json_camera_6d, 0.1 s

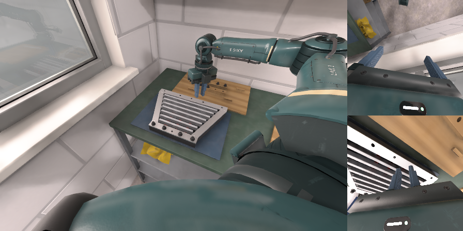R 120 -101 621, 2 72 69, 94 -25 23, 21. L -386 36 185, 0 68 73, -82 42 -39, 110. Base. Head -35 47. Camera 472, 0 -68 -73
{"right": {"position": [0.120, -0.101, 0.621], "rotation": [-0.336, -0.644, 0.687, 0.942, -0.248, 0.228], "gripper": 0.021}, "left": {"position": [-0.386, 0.036, 0.185], "rotation": [0.574, 0.599, -0.558, -0.819, 0.421, -0.391], "gripper": 0.110}, "base": [0.000, 0.000, 0.000], "head": [-0.612, 0.820]}

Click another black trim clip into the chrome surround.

{"right": {"position": [0.132, -0.141, 0.660], "rotation": [-0.337, -0.664, 0.668, 0.942, -0.248, 0.228], "gripper": 0.021}, "left": {"position": [-0.386, 0.036, 0.185], "rotation": [0.574, 0.598, -0.558, -0.819, 0.421, -0.391], "gripper": 0.110}, "base": [0.000, 0.000, 0.000], "head": [-0.611, 0.820]}
